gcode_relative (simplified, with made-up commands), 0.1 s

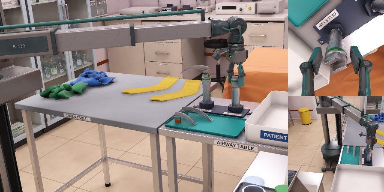R 885 583 137, 0 0 -100, -83 55 0, 53. Base. Camera 1406 -881 608, -53 79 -32, 84 53 -7

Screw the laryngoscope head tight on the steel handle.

G91 G1 X0.0 Y0.0 Z0.0 A0.0 B0.0 C11.7 S53.5
